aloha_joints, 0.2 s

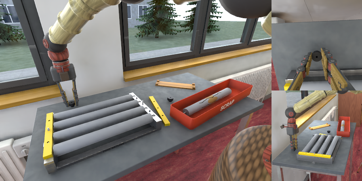R joints -15 54 17 47 0 60 -151, 806 203 893, 1 0 -100, -25 -97 -1, 27. Torso joints 244. Camera 141 354 1254, 68 -57 -46, -66 -75 -3
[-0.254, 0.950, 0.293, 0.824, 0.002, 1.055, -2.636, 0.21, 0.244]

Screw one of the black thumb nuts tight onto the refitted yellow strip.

[-0.256, 0.908, 0.276, 0.835, 0.002, 1.106, -2.634, 0.15, 0.244]
